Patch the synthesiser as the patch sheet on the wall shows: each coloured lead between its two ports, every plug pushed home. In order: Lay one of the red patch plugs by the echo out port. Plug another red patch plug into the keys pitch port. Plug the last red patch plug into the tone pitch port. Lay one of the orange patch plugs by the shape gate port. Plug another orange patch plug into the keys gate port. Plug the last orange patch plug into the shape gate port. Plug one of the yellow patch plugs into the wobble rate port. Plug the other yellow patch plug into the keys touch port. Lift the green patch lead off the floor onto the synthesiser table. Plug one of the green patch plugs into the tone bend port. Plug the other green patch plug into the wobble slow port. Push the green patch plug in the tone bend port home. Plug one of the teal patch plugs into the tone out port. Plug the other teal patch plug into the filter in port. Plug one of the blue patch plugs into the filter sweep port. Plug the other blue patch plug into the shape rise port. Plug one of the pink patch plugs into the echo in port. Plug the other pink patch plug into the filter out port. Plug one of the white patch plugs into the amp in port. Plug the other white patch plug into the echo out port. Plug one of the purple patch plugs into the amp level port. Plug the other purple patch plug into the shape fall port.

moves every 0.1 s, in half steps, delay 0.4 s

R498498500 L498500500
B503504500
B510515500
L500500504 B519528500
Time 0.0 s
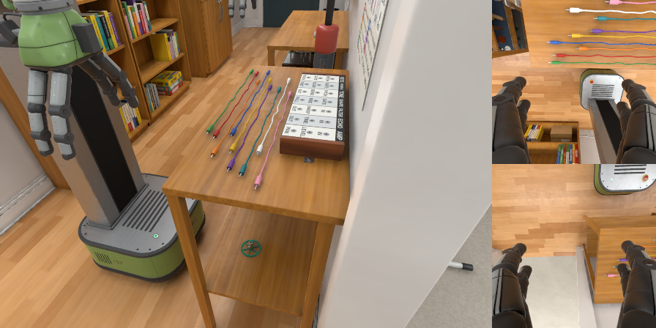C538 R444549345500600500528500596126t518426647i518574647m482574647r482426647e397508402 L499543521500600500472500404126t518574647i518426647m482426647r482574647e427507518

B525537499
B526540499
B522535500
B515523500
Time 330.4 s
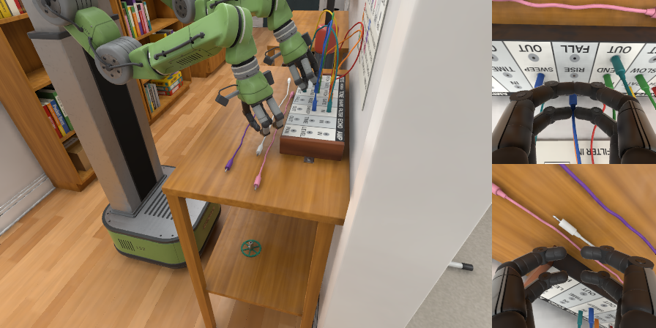C538 R513592405530595494461518590016t519484631i518516631m482516631r482484631e423553431 L548581445552585487527498596000t519505631i518496631m482490630r482508631e458536505

L498510500
L498508502
L498508502
L498510502
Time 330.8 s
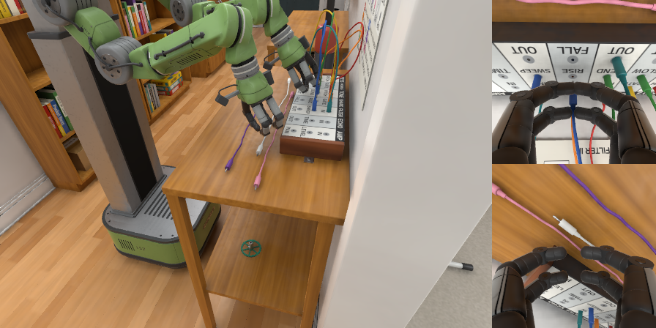C538 R513592405530595494461518590016t519484631i518516631m482516631r482484631e423553431 L548582446557581486528498596000t519505631i518496631m482490630r482508631e456538507

L498510502
L498510502
hold
L498508502
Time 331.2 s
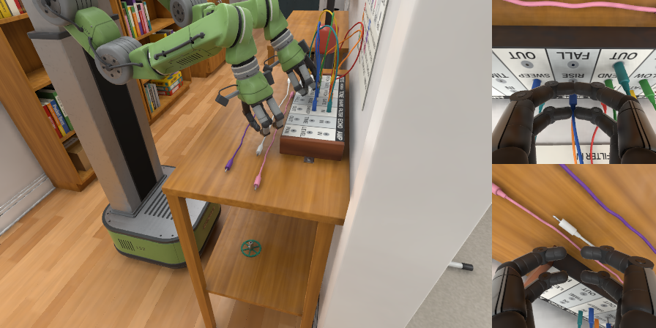C538 R513592405530595494461518590016t519484631i518516631m482516631r482484631e423553431 L548585446557581486528498596000t519505631i518496631m482490630r482508631e456539507

hold
hold
hold
hold
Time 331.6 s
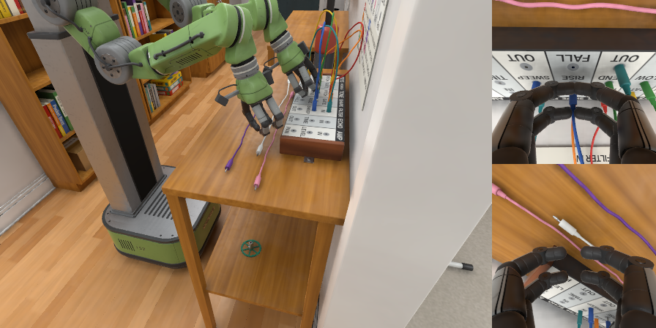C538 R513592405530595494461518590016t519484631i518516631m482516631r482484631e423553431 L548585446557581485528498596000t519505631i518496631m482490630r482508630e456539507

L498510502
L498516500
L498524502
L498530502
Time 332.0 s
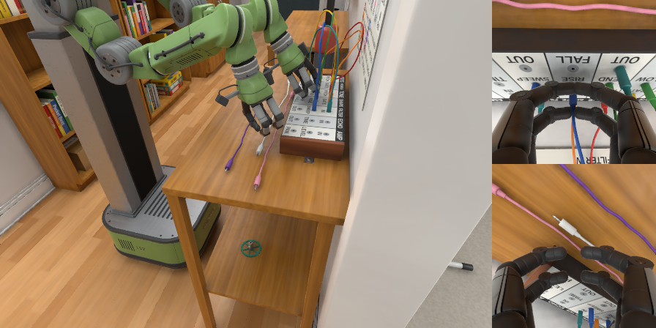C538 R513592405530595494461518590016t519484631i518516631m482516631r482484631e423553431 L548586446557581485528498596000t519505631i518496631m482490630r482508630e456539507

L496534504502500502500r500473478
L496530504
L492528505
hold
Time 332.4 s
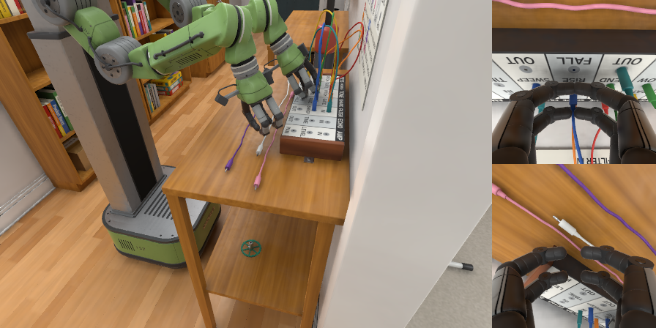C538 R513592405530595494461518590016t519484631i518516631m482516631r482484631e423553431 L549587445558580485528498596000t519505631i518496631m482490630r482508630e456539507

L494520505
L496510504
L496504504
L498500502
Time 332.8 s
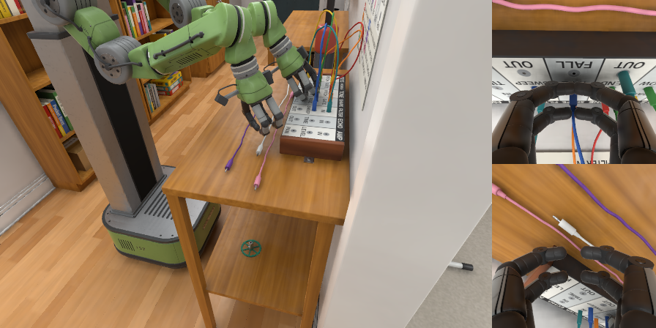C538 R513592405530595494461518590016t519484631i518516631m482516631r482484631e423553431 L549588445559580485528498596000t519505631i518496631m482490629r482508630e455540507

L498500502
hold
hold
L498500502
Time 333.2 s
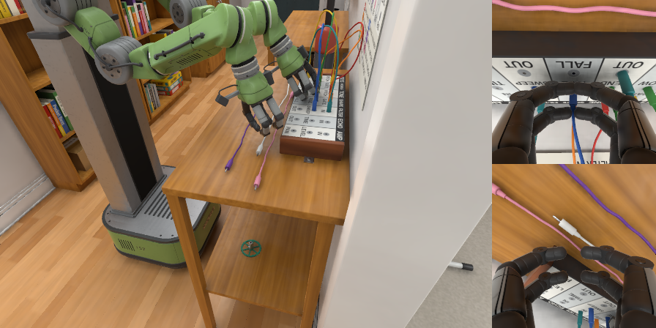C538 R513592405530595494461518590016t519484631i518516631m482516631r482484631e423553431 L548588446558580485528497596000t519505631i518496631m482490630r482508630e455540507

hold
Lt499482485i500528476m500526480r500474479
Lt499491492i500517486m500517489r500484488
Lt500504498i500498496m500502497r500499497
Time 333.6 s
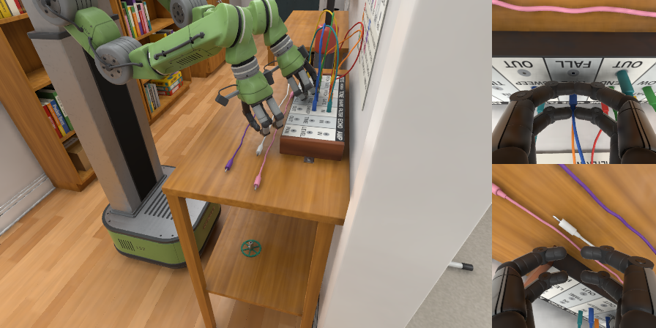C538 R513592405530595494461518590016t519484631i518516631m482516631r482484631e423553431 L548588446557581486528497596000t519505631i518496631m482490630r482508630e456539507

Lt500511500i500489499m500494501r500507500
Li500489500m500493501r500509500
Lt500507501m500492501r500509501
Lm500497501r500504501
hold
R498498496496496502500 L496494500r500499500
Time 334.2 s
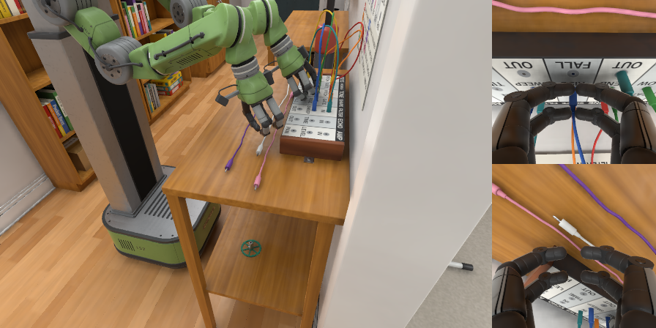C538 R513592405530595494461518590016t519484631i518516631m482516631r482484631e423553431 L548588446557581486528497596005t518512630i518491629m482489629r482511629e456539507

R494494485485488512500 L492488503r500499500
R493490473476480521500 L483480506
R490486463467472528500 L469474509
R489484457459466533500 L455472515500500502500
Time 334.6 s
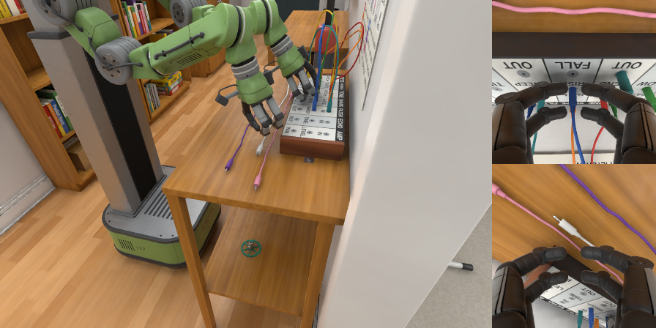C538 R513592405530595494461518590016t519484631i518516631m482516631r482484631e423553431 L548588446557581486528497596015t518516630i518485631m482484631r482517631e456539507

R489482453456462537500 L440472523500500504500
R489484453456462537500 L435478533503500510500
R491484453456462537500 L442486542506500521500
R491484455454462539500 L453496551508498533500
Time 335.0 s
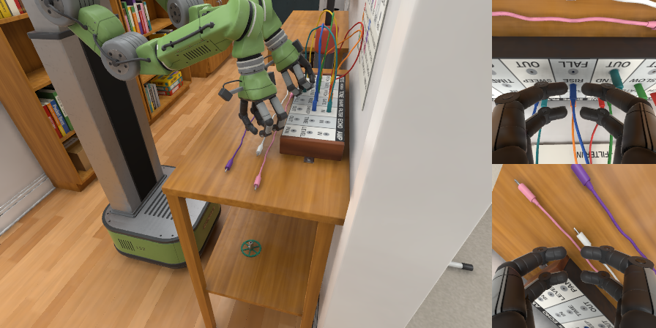C538 R511590398516596479442527577016t519484631i518516631m482516631r482484631e428550430 L543584447557581486528497596016t518516630i518484631m482484631r482516630e453540509

R491484455454462537500 L466506558511498543500
R493486456454462537500 L477510563513498549500
R493488458456464537500 L481510564514498551500
R492488463458466535500 L482508560511500549500
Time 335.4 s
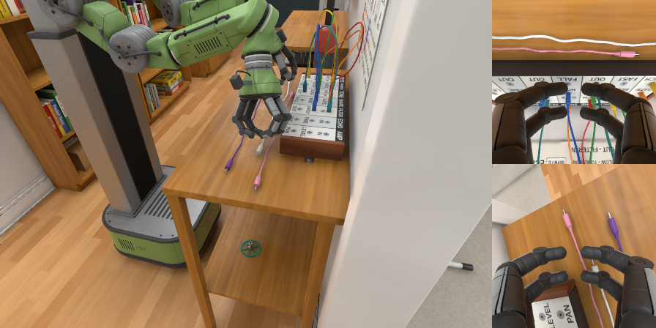C538 R508586386500587451416527548016t519484631i518516631m482516631r482484631e434547431 L531580455548587488528498596016t518516630i518484631m482484631r482516630e446540515

R493490469465468528500 L483506550508500539500
R494492479474476521500 L488504536507500527500
R495494489485488510500 L492502519504500516500
hold
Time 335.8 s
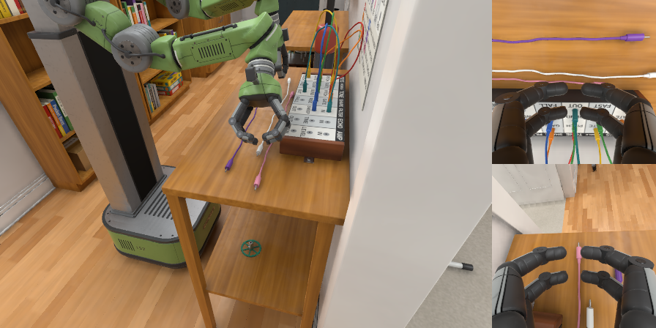C538 R507583376496566425402511516016t519484631i518516631m482516631r482484631e434547433 L525582468516599496528499596016t518516630i518484631m482484631r482516631e451534515

hold
hold
hold
R498522498500512500500
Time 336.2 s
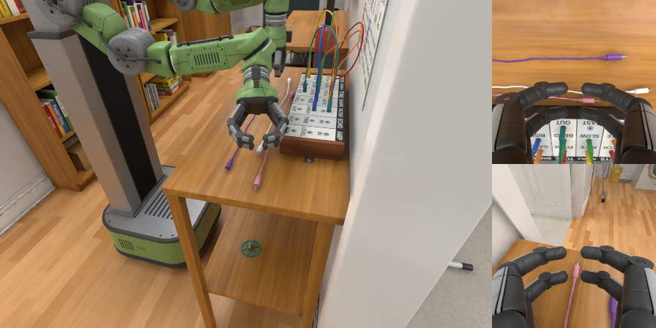C538 R506581372499553415400500501016t519484631i518516631m482516631r482484631e430549434 L522583474499600500528501596016t518516630i518484631m482484631r482516630e457529515

R497544492500524500500
R499556490500528500500
R499558494500524500500
R498550496500516500500
R496540498
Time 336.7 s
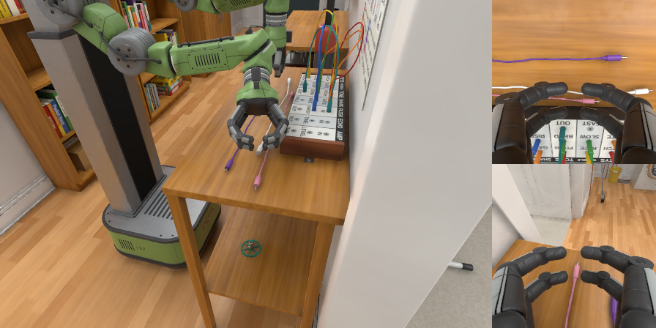C538 R506583372496553415400500504016t519484631i518516631m482516631r482484631e432549434 L522583474498600500528500596016t518516630i518484631m482484631r482516631e458529514

R496526500
R496516502
R498508502
R498504502502500500500
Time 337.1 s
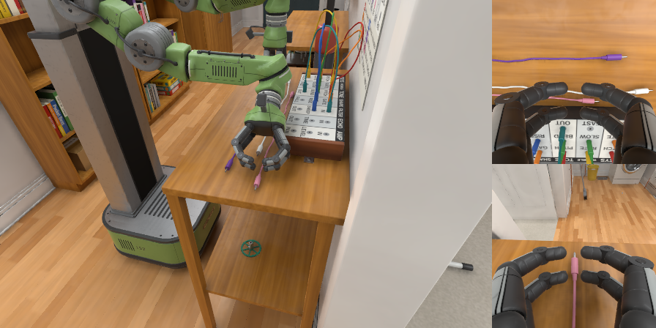C538 R506596370481552417402500522016t519484631i518516631m482516631r482484631e443546432 L523583474498600500528500596016t518516630i518484631m482484631r482516630e458529514

hold
hold
Rt500505500i500495500m500495500r500505500
hold
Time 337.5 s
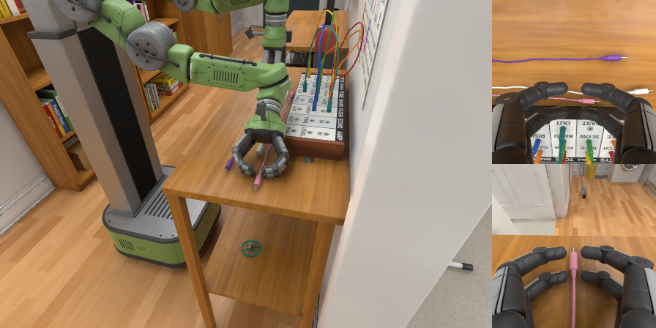C538 R506599370481553417402500522016t519484631i518516631m482516631r482484630e444546432 L522583474499600500528500596016t518516630i518484631m482484631r482516631e457529514

Rt500505500i500495500
Rt500504500i500495500m500495500r500505500
Rt500503500i500495500m500495500r500505500
Rt500503500i500495500m500495500r500505500
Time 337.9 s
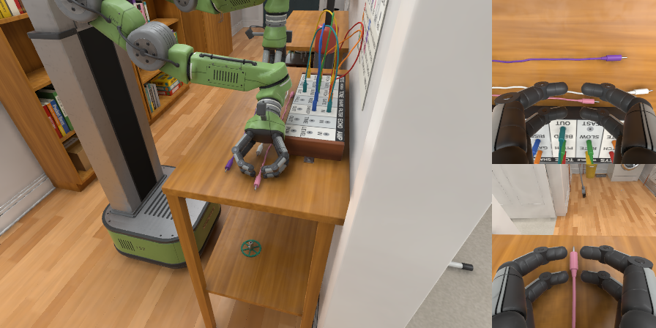C538 R506599370481553417402500522012t519486631i518514631m482515631r482486630e444546432 L522583474498600500528500596016t518516630i518484631m482484631r482516630e458529514

Rt500504500i500495500m500495500r500505500
Rt500504500i500495500m500500501r500500501
Rt500504500i500494500m500501500r500499500
Rt500505499i500494499
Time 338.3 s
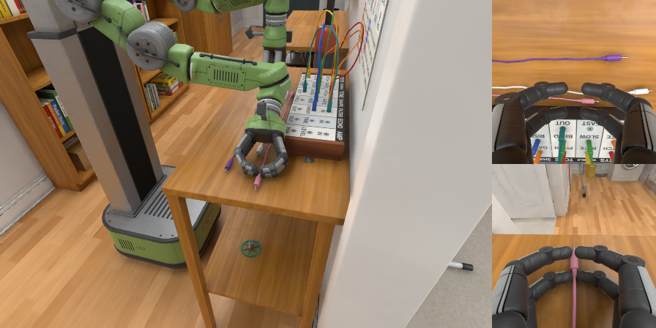C538 R506600370481553417402500522001t519491631i518508631m482510630r482490630e444546432 L522583474498600500528500596016t518516630i518484631m482484631r482516631e458529514

Rt500506499
Rt500502498i500496497m500499500r500501500
Rt500507494i500488492m500491496r500508496
Rt500513489i500478483m500482489r500518489
Rt500519483i500471474m500474480r500526480
Rt500520483i500470473m500473478r500528478
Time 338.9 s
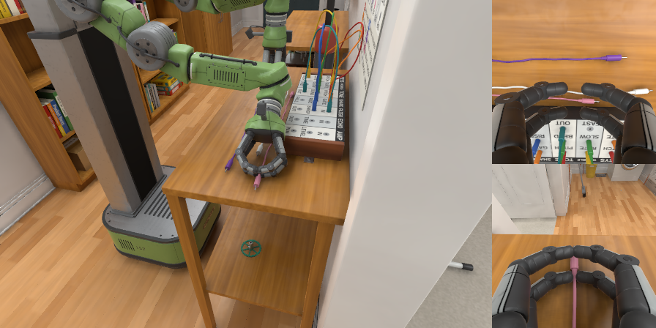C538 R506600370481553417402500522000t519494633i518506634m482510630r482491630e444546432 L522583474498600500528500596016t518516630i518484631m482484631r482516630e458529514

R496500500 L498502500
R496492500 L498510500
R496484500504500500500 L498516500
R494476503510500497500m500472478 L498516500
R490476505516500496500 L498512500
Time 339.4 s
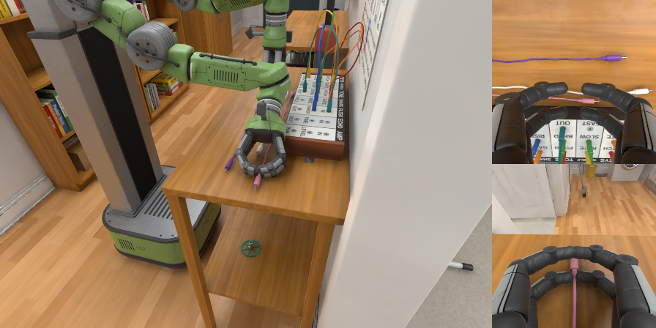C538 R506600370481553417402500522000t519495631i518504631m482509630r482491630e444546432 L522583474498600500528500596016t518516630i518484631m482484631r482516631e458529514

R489480509522500496500
R489482509528500495500m500472477
R489484509529502493500
R489486509527502493500
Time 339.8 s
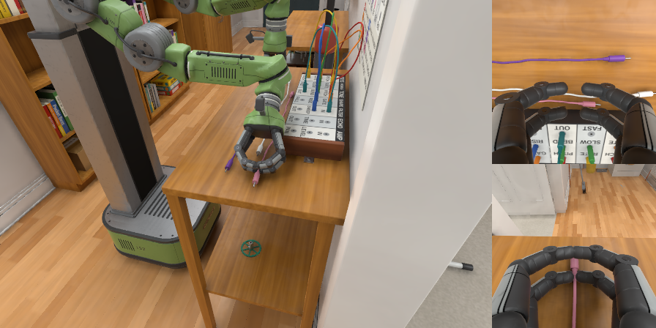C538 R505597370482558420402500522000t519495631i518504631m482509631r482492631e442546432 L522587474498600500528500596016t518516630i518484631m482484631r482516630e457530514

R489486509528500495500
R489484509528500495500
R489484511529500493500
R489484511529500493500
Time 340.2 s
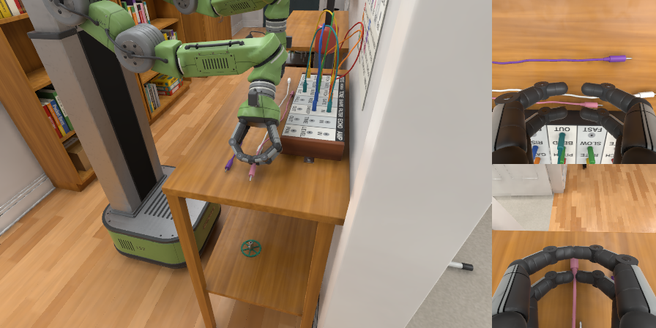C538 R503593373485573434403500522000t519495631i518504631m482509631r482492631e437546431 L522587474498600500528500596016t518516630i518484631m482484631r482516631e457530514

R489484511528500495500
R491488509524502495500
R493490507520502496500
R494492505514500498500
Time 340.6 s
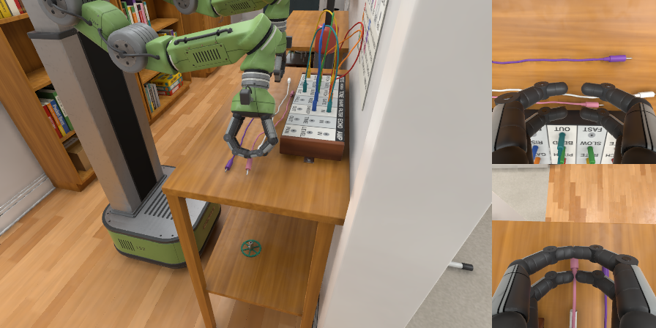C538 R501591375489586450402500522000t519495631i518504631m482509631r482492631e434545428 L522587474498600500528500596016t518516630i518484631m482484631r482516630e457530514

R496496504506500499500
hold
hold
hold
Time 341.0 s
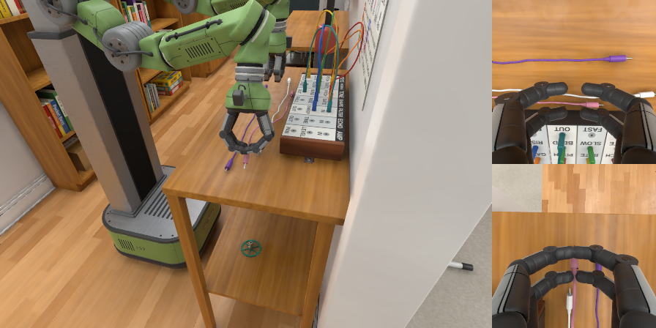C538 R500589377492593465403500522000t519495631i518504631m482509631r482492631e433544426 L522587474498600500528500596016t518516630i518484631m482484631r482516631e457530514

L508532495502498500500
L515562490
L519568490
L519556492
L511540495
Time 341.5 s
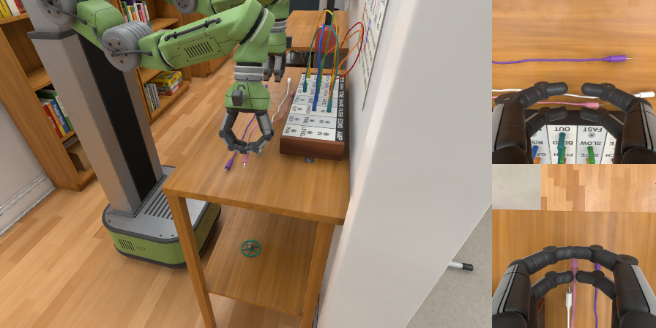C538 R499589378492594467403500522000t519495631i518504631m482509631r482492631e433543425 L523588474499600500528500596016t518516630i518484631m482484631r482516631e457530514

L504526500
L498514502
L492508503
L484502504
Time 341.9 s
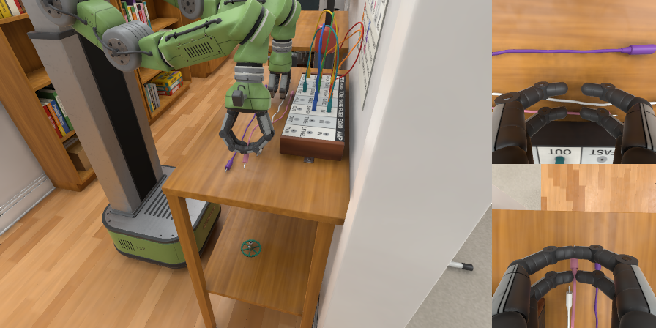C538 R500589377492594467403500522000t519495631i518504631m482509631r482492631e433543425 L527601472498600501527499596016t518516630i518484631m482484631r482516630e462533512

L475502507
L467502510
L463500512
L463500512
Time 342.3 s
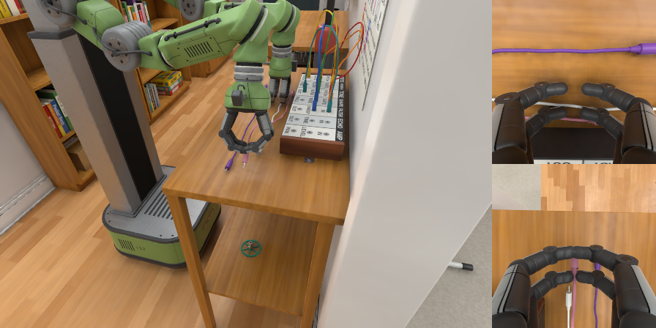C538 R499589378492594467403500523000t519495631i518504631m482509631r482492631e433543425 L526604472499600501527499596016t518516630i518484631m482484631r482516630e462535512

L465500510r500501501
L475496509
L487490505
L504484498
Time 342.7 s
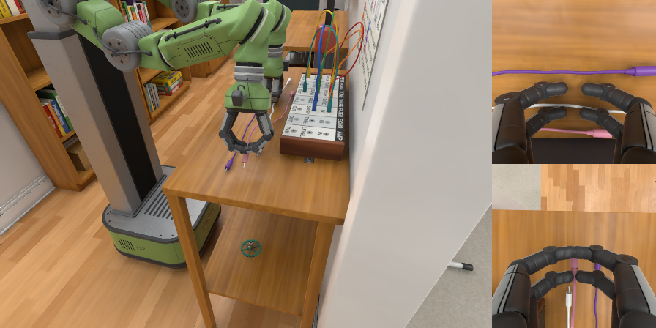C538 R499589377492594467403500523000t519495631i518504631m482509631r482492631e433543425 L520604474499600501527499596016t518516630i518484631m482484631r482516630e456537514

L521484492
L535490486
L544496483
L548500483
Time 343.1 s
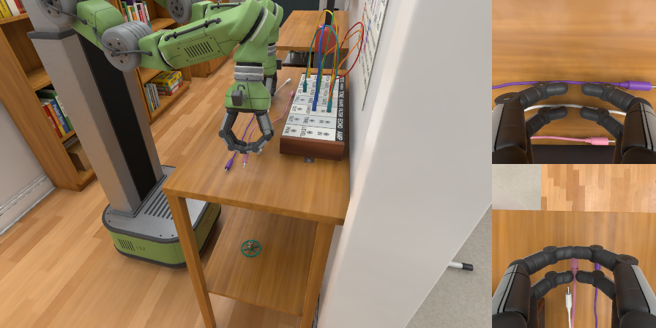C538 R499589378492594467403500523000t519495631i518504631m482509631r482492631e433543425 L516603475499600501527499596016t518516630i518484631m482484631r482516631e452537517

L548500483
L539504486
L527508489
L513512495
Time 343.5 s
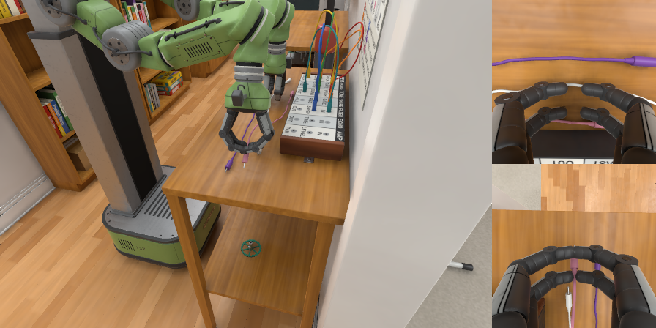C538 R499589377492594467403500522000t519495631i518504631m482509631r482492631e433543425 L524602471498600501527499596016t518516630i518484631m482484631r482516631e459535513

L502512500
L492508503
L487506505
L479502506
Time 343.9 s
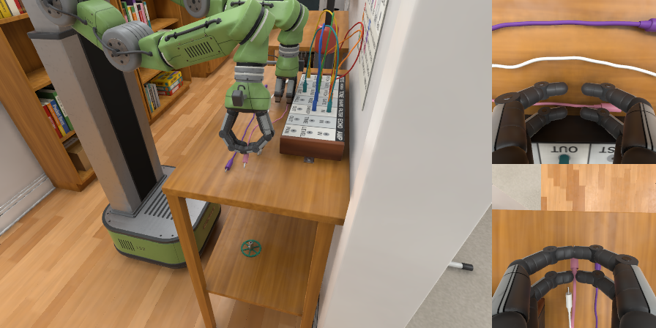C538 R500589377492594467403500522000t519495631i518504631m482509631r482492631e433543425 L532603468498600501527499596016t518516630i518484631m482484631r482516631e467532508

L469500509e475516513
L463500512e471518515
L463500512r500499500e473514513
L471496509
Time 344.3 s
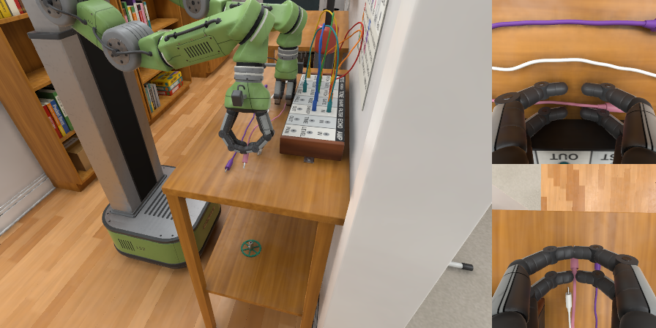C538 R499589377492594467403500523000t519495631i518504631m482509631r482492631e433543425 L531605469499600501527499596016t518516630i518484631m482484631r482516631e467533509

L481490506500502502500
L491482507506510503500
L499476508515520506500r500501500
L501476512523536512500
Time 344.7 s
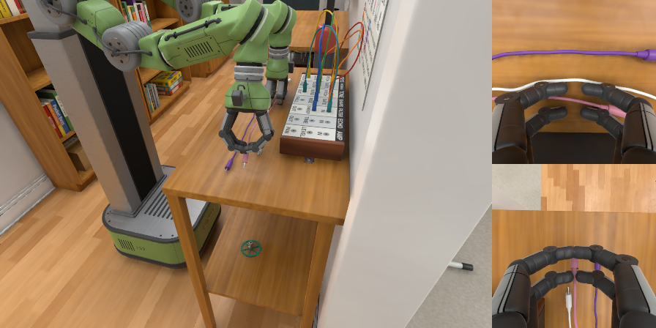C538 R499589377492594467403500523000t519495631i518504631m482509631r482492631e433543425 L524605471499600501527499596016t518516630i518484631m482484631r482516631e460536512

L504478514532550515500
L506480515538556516500
L506480515538558516500
L505478513538558516500
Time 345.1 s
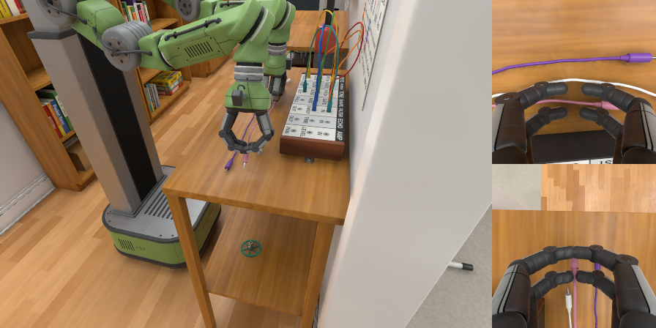C538 R499589378492594467403500523000t519495631i518504631m482509631r482492631e433543425 L522601473496600508538494592016t518516630i518484631m482484631r482516631e460535511

L505478513538556516500
L507480511538556516500
L507480511538558518500
L507480511538558516500
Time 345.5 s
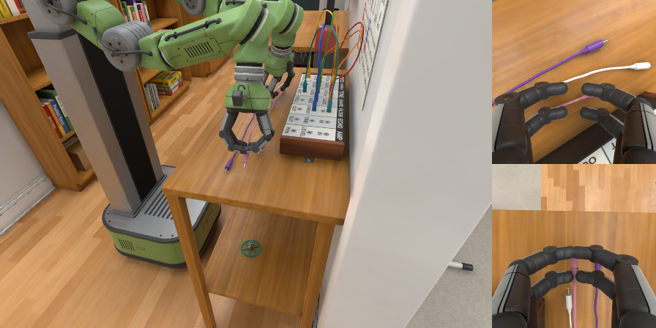C538 R500589377492594467403500522000t519495631i518504631m482509631r482492631e433543425 L523597476494593537574479564016t518516630i518484631m482484631r482516631e467529502

L507480509538558516500
L507480507538558516500
L507482507536558516500
L507486507534554514500
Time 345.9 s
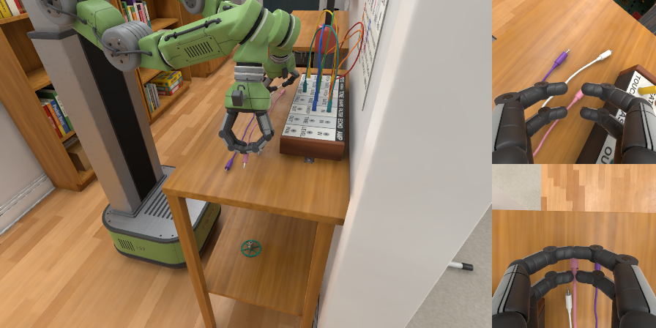C538 R499589377492594467403500522000t519495631i518504631m482509631r482492631e433543425 L526592479505578563595478520016t518516630i518484631m482484631r482516631e469527494

L505486506532548513500
L502490504519528508500
L500496502506510501500
L498500502
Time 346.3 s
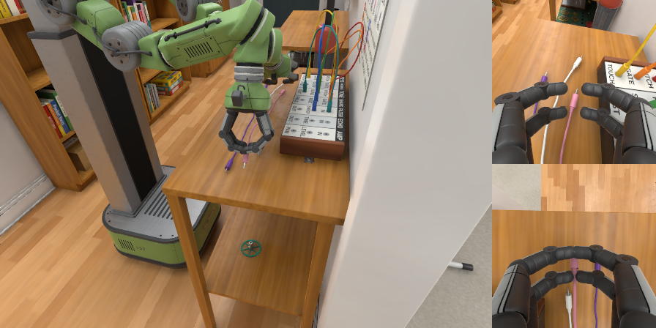C538 R499589377492594467403500523000t519495631i518504631m482509631r482492631e433543425 L528588481526560575596491473016t518516630i518484631m482484631r482516631e464532491

hold
L498498502500500500500
L498500502
L500516504
